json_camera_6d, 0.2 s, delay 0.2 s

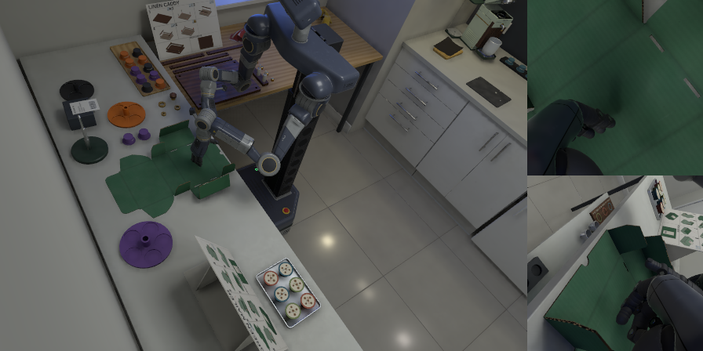R -279 -228 1697, -53 70 49, 56 72 -42, 16, tips 17 25 106, 17 69 108, 6 43 74, -10 40 67, -21 39 60. L -252 -108 1627, 32 22 92, 75 -65 -11, 96, tips 15 12 123, 21 -104 125, 4 -106 125, -12 -107 122, -28 -105 102. Base. Camera 1334, 16 -59 -79
{"right": {"position": [-0.279, -0.228, 1.697], "rotation": [0.641, -0.051, 0.766, 0.557, 0.717, -0.418], "gripper": 0.016, "thumb": [0.017, 0.025, 0.106], "index": [0.017, 0.069, 0.108], "middle": [0.006, 0.043, 0.074], "ring": [-0.010, 0.040, 0.067], "little": [-0.021, 0.039, 0.060]}, "left": {"position": [-0.252, -0.108, 1.627], "rotation": [-0.571, -0.728, 0.378, 0.754, -0.648, -0.109], "gripper": 0.096, "thumb": [0.015, 0.012, 0.123], "index": [0.021, -0.104, 0.125], "middle": [0.004, -0.106, 0.125], "ring": [-0.012, -0.107, 0.122], "little": [-0.028, -0.105, 0.102]}, "base": [0.000, 0.000, 0.000]}

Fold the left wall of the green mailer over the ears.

{"right": {"position": [-0.279, -0.228, 1.697], "rotation": [0.641, -0.051, 0.766, 0.557, 0.717, -0.418], "gripper": 0.016, "thumb": [0.017, 0.025, 0.106], "index": [0.016, 0.069, 0.108], "middle": [0.006, 0.043, 0.074], "ring": [-0.010, 0.040, 0.066], "little": [-0.021, 0.039, 0.060]}, "left": {"position": [-0.253, -0.108, 1.629], "rotation": [-0.581, -0.725, 0.370, 0.751, -0.653, -0.099], "gripper": 0.096, "thumb": [0.015, 0.012, 0.123], "index": [0.021, -0.106, 0.124], "middle": [0.004, -0.106, 0.125], "ring": [-0.012, -0.106, 0.122], "little": [-0.028, -0.104, 0.103]}, "base": [0.000, 0.000, 0.000]}
